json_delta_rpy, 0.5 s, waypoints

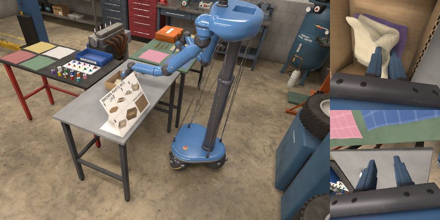R 459 -350 162, 42 6 -90, -91 2 -42, 37. L 721 229 38, 43 0 -90, -90 0 -43, 17. Base. Camera -237 1626 1093, 28 -73 -62, -91 -40 6

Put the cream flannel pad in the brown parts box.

{"right": {"position": {"x": 0.2, "y": 0.0, "z": -0.1}, "rotation": {"roll": 0.0, "pitch": 0.1, "yaw": 0.0}}, "left": {"position": {"x": -11.5, "y": 0.3, "z": 38.2}, "rotation": {"roll": -0.1, "pitch": 2.8, "yaw": 0.0}}, "base": {"forward": 0.0, "left": 0.1, "turn_left": 0.0}}
